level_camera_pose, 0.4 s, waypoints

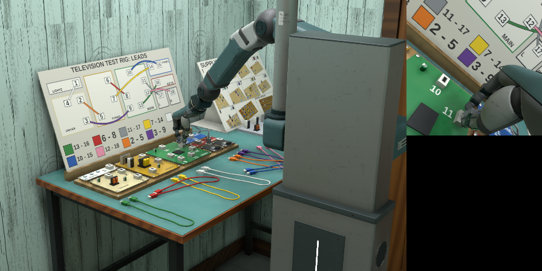R -76 643 1936, -3 100 10, -69 -9 71, 1, tips 12 35 125, 18 58 127, 7 45 63. Base. Camera 698, 0 31 95, 100 0 0
R481661734497600510431491571001t500500500i500500500m500500500 B500500500

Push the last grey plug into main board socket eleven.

R481663734498600509431492571000t505522492i501479492
